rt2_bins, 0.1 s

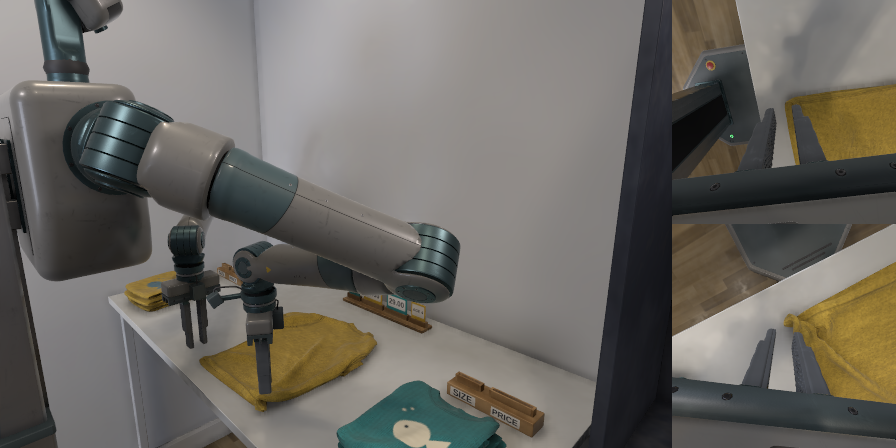R 295 -165 72, 0 -1 -100, 56 83 -1, 23. L 274 118 66, 0 1 -100, 100 1 0, 23. Base. Camera -114 -859 582, 64 73 -22, 75 -66 -2

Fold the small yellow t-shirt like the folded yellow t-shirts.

0 129 128 129 128 128 133 209 129 129 129 128 128 126 209 128 128 128
